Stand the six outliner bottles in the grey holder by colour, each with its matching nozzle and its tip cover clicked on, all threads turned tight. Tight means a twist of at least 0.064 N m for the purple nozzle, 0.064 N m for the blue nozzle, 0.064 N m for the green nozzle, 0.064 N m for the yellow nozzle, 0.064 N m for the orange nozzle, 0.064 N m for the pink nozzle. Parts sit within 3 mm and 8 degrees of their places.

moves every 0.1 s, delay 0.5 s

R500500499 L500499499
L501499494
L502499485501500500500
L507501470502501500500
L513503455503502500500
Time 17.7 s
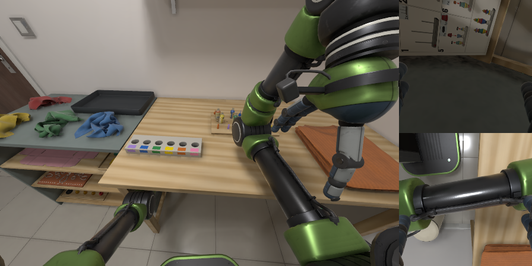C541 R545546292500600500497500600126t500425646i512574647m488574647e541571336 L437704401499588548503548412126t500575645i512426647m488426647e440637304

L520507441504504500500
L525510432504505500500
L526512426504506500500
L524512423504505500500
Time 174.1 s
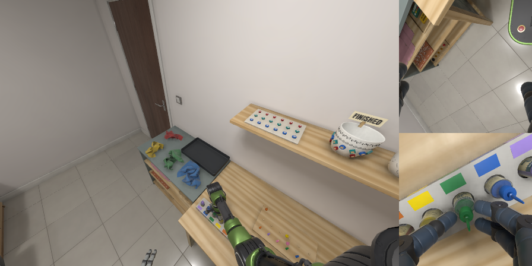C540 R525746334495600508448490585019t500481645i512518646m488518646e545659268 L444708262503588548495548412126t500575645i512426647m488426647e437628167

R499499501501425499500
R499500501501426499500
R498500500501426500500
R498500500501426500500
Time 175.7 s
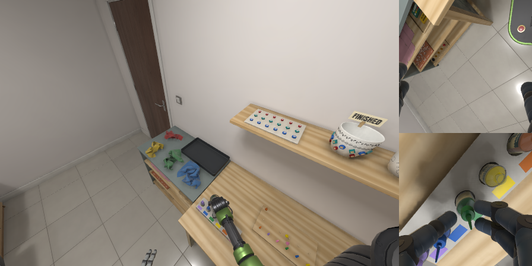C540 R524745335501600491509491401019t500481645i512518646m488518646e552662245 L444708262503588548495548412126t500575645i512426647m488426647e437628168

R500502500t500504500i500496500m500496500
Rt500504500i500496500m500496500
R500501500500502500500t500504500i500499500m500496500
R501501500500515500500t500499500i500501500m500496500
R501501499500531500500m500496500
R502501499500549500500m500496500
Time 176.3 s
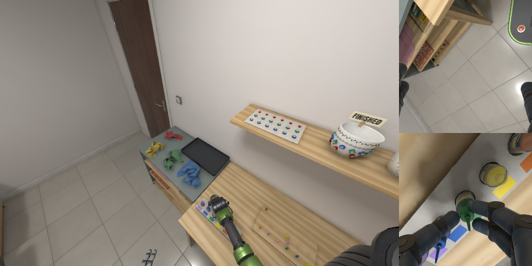C540 R524746335501600491509491401011t500485645i512514646m488514646e552662245 L444708262503588548495548412126t500575645i512426647m488426647e437628168

R502501500500562500500m500496500
R503500501501569499500i500499500m500501500
R503500501501573499500t500506498i500495498m500497498
R503499501501574499500t500512495i500490496m500493496
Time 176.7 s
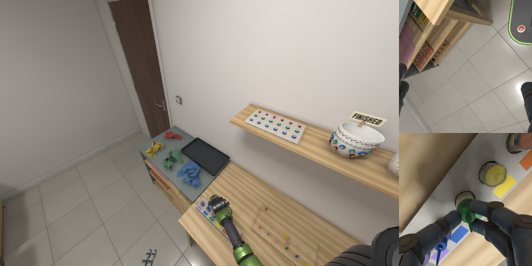C540 R524746335500600491496491400009t500486645i512514647m488509646e552662246 L444708262503588548495548412126t500575645i512426647m488426647e437628168

R503499500500574499500t500516493i500488495m500489495
R503499499500573499500t500513494m500491496
R502499498500573499500i500487495m500494498
R501499498500573499500t500511495i500485494m500498499
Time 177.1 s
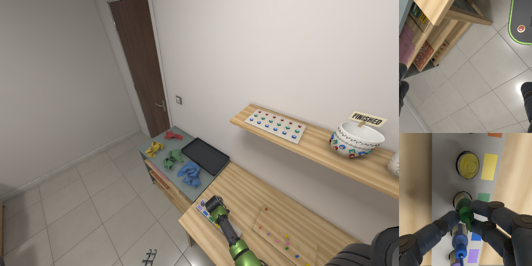C540 R524746334494600492441490420009t500485645i512514647m488507646e551662249 L444708262503588548495548412126t500575645i512426647m488426647e437628168

R501500497499574500500m500499500
R501500497499574500500
R500500497499573500500
R499500497499573500500
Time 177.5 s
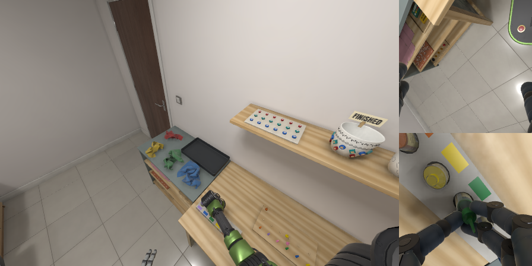C540 R525747334491600499401491487000t500490644i512513646m488501643e547661257 L444708262503588548495548412126t500575645i512426647m488426647e437628167

R499500498499573501500
R498500498499574501500
R498500499499574501500
R497500499500574501500
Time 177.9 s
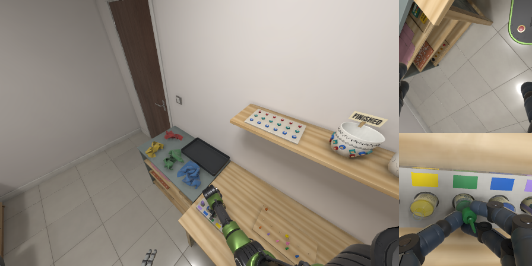C540 R525747334493600507422491562000t500490644i512513646m488501644e545660265 L444708262503588548495548412126t500575645i512426647m488426647e437628167

R497500500500574502500
R497500500500574502500
R497500501500574502500
R497500502500574501500
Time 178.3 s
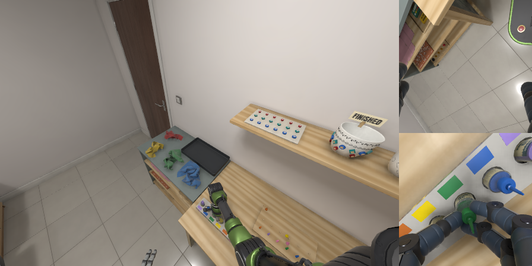C540 R525747333501600509500491600000t500490644i512513646m488501643e546659268 L444708262503588548495548412126t500575645i512426647m488426647e437628167

R497500502500573501500
R498500502500567501500
R498500501501558501500
R499499501501539501500
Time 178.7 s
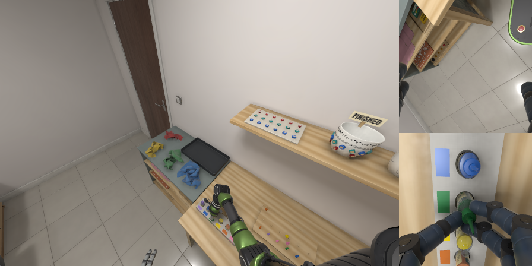C540 R524747333507600507564490576000t500490644i512513646m488501644e548660264 L444708262503588548495548412126t500575645i512426647m488426647e437628168

R499499500501522501500
hold
R500500500
hold
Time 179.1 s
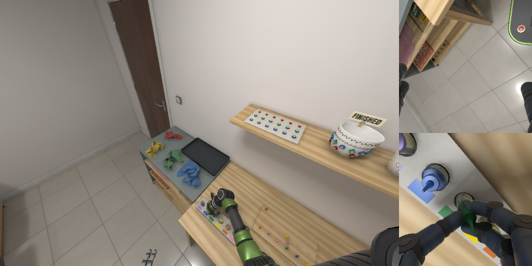C540 R524747334510600500599490510000t500490644i512513646m488501644e551662256 L444708262503588548495548412126t500575645i512426647m488426647e437628168

hold
R500499500t500508497i500490496m500499500
Rt500503499i500496499
R500498500t500499500i500501500m500501500
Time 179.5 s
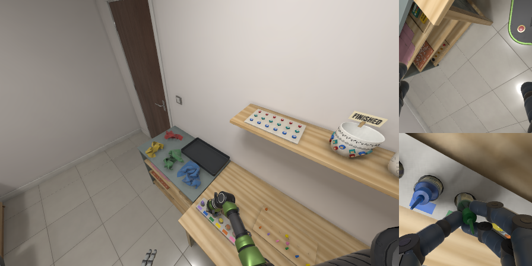C540 R523747334509600499598491483000t500490644i512513646m488502644e551662251 L444708262503588548495548412126t500575645i512426647m488426647e437628167

R500498500t500498500i500502500m500502500
R500497500t500497500i500503500m500504500
R500498500500497500500t500496500i500503500m500505500
R501500500499482501500t500487501i500512500m500519501
R502504501499464502500i500513499m500524501
R502506500499450502500i500507500m500526501
R501508499499445503500i500501500m500513501
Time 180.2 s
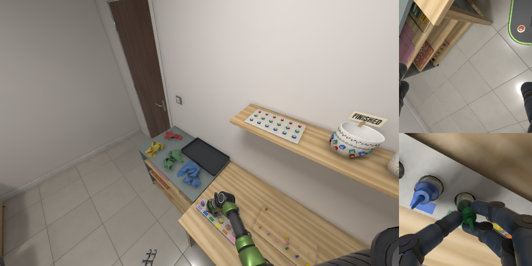C540 R523747334509600499598491483004t500488644i512515647m488503644e551662251 L444708262503588548495548412126t500575645i512426647m488426647e437628168

R501510499499456503500t500498500i500498500m500501501
R500512499499471503500i500498500m500496501
R500510499
R500506499499494501500
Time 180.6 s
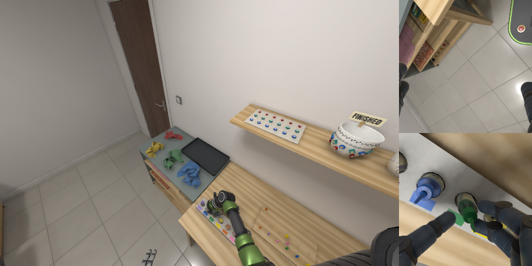C540 R524747334508600500600492498027t500478645i512525647m488517645e551662254 L444708262503588548495548412126t500575645i512426647m488426647e437628168

Rm500499500
hold
hold
hold
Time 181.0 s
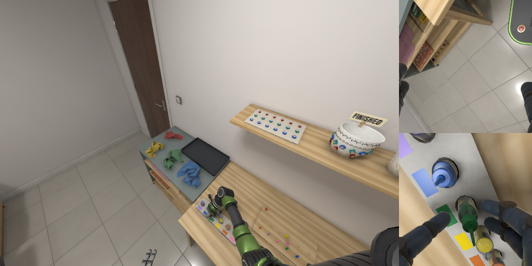C540 R524750333505600503587495549036t500474645i512526646m488527646e550660262 L444708262503588548495548412126t500575645i512426647m488426647e437628167

Rt500504500i500495500m500495500
R500501499
Rt500504500m500495500
R501502499500499500500t500504500i500495500m500495500
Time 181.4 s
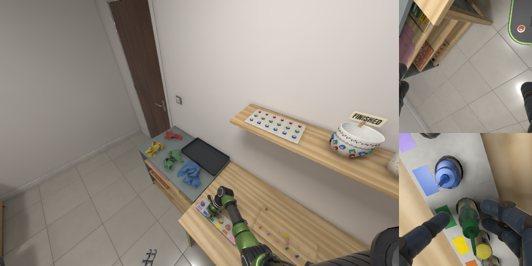C540 R524751334504600502586496551035t500474645i512525646m488526646e549660264 L444708262503588548495548412126t500575645i512426647m488426647e437628167

R501501499500495500500t500504500m500495500
R502501499500490500500t500504500i500495500m500495500
R502500499500485500500t500504500i500501500m500495500
R501501498500481500500t500504500i500501500m500498500
R501501498500479500500t500502499i500497499m500498499
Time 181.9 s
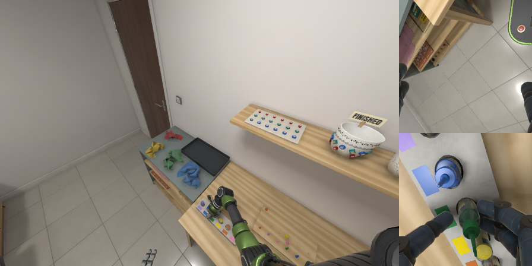C540 R524752334504600502586496551026t500478645i512521646m488521646e549660264 L444708262503588548495548412126t500575645i512426647m488426647e437628167

R500501499500479500500t500507497i500491497m500494497
R501500499500480500500t500511495i500486496m500489496
R501500499500483500500t500513495i500487496m500489496
R500499499500488500500
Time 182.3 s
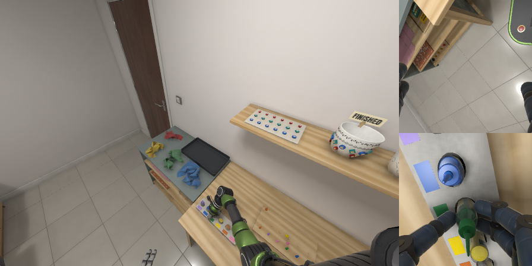C540 R524752333504600503578496563019t500482645i512519647m488517647e549660266 L444708262503588548495548412126t500575645i512426647m488426647e437628167

hold
hold
hold
hold
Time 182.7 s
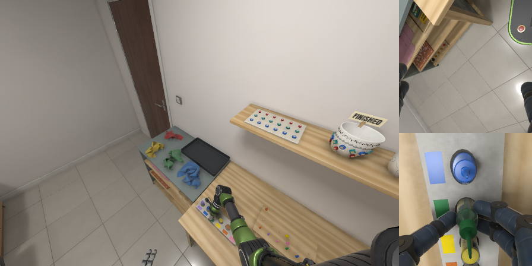C540 R524752333503600503564496577016t500483644i512517646m488516646e548659268 L444708262503588548495548412126t500575645i512426647m488426647e437628167

Rt500506498i500494498m500495498
R500499499t500499500i500499500m500499500
R500498499t500498500i500501500m500502500
R501496499t500498500i500503500m500503500
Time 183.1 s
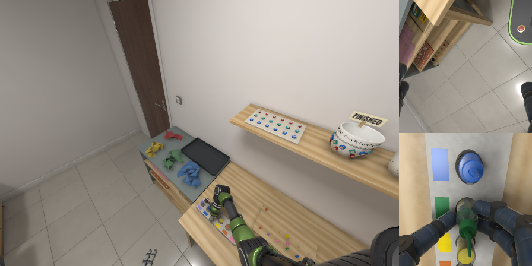C540 R524752333503600504558495582016t500483644i512517646m488515646e548659269 L444708262503588548495548412126t500575645i512426647m488426647e437628167

R502486499t500497500i500504500m500504500
R507474498500498500500
R522465495501490500500m500503500
R541463489503480500500t500498500i500502500m500503500
R561474483506469499500
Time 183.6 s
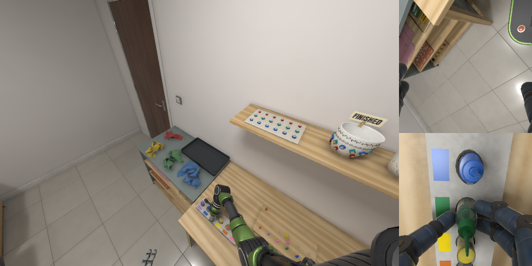C540 R524752333503600504558496582020t500481645i512518647m488517646e548659269 L444708262503588548495548412126t500575645i512426647m488426647e437628167

R575488479509461498500
R580500477507455496500t500499500
R580505478503451495500
R578506479497449495500
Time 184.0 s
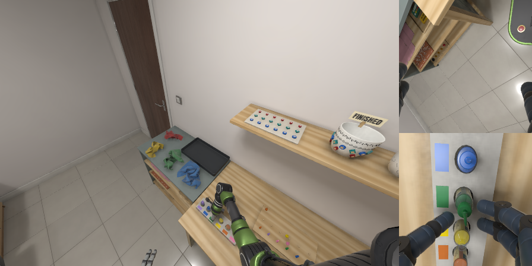C540 R528744332502600504553495585026t500478645i512522647m488521646e549660265 L444708262503588548495548412126t500575645i512426647m488426647e437628167

R576506481493449495500
R574506482492449496500
R574506482493448497500
R574507481495447497500
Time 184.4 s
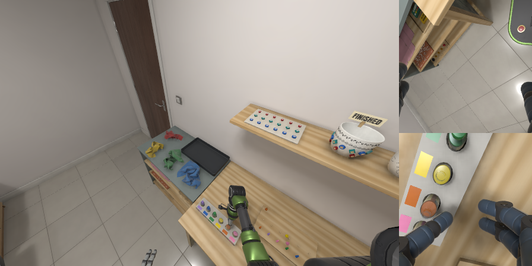C540 R553741326500599514508486599029t500477645i512523647m488522646e553662252 L444708262503588548495548412126t500575645i512426647m488426647e437628168

R574507480497447497500
R575507479498447497500
R577507479499447498500
R581507479500447498500
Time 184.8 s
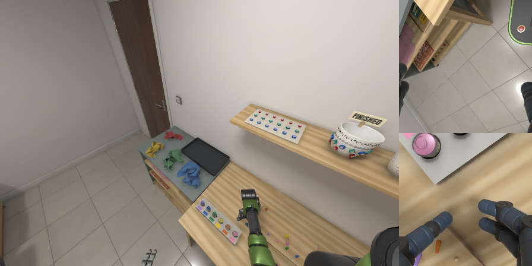C540 R576743321496600508454492589029t500476645i512523647m488522646e554662251 L444708262503588548495548412126t500575645i512426647m488426647e437628167

R584508479500448498500
R583508479501452497500
R579509480501458497500
R566508483501469497500
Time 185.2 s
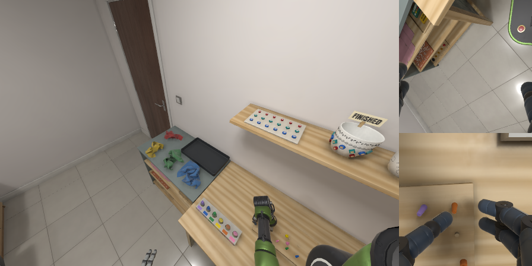C540 R596745315494600503417493556029t500476645i512523647m488522646e554662248 L444708262503588548495548412126t500575645i512426647m488426647e437628168

R551508487501479497500
R531505491500488497500
R516503495
hold
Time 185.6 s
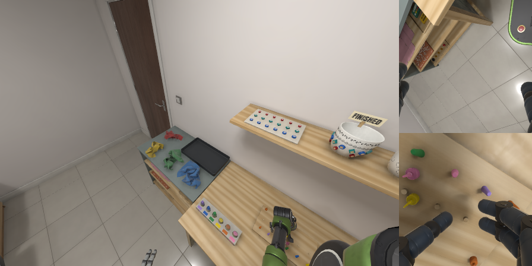C540 R624748308492600500400492499029t500476645i512523647m488522646e556662248 L444708262503588548495548412126t500575645i512426647m488426647e437628168

hold
hold
hold
hold
